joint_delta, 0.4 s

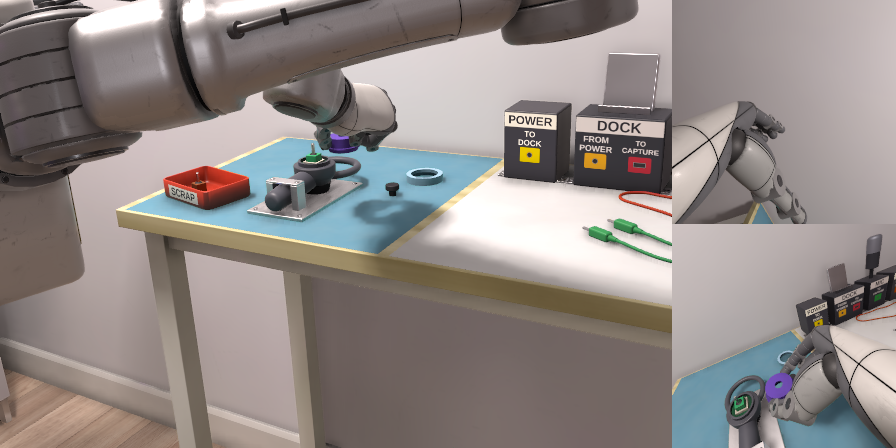R joints 88 59 -80 135 -147 64 -31, 530 -15 906, 23 73 -64, 96 -30 0, 21, tips 14 24 134, 16 75 135, 7 48 68, -11 46 61. L joints -11 43 73 126 -100 69 -90, 386 530 1108, 84 -54 4, -54 -83 17, 104, tips 9 10 133, 25 -112 135, 6 -113 135, -11 -113 131. Torso joints 568. Base. Camera -121 -846 1185, 56 75 -36, 78 -62 -7

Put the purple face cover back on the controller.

R520372511433501563518486t500509498i501491498m500501499r500501499 L500501501502501501501500 B500500500
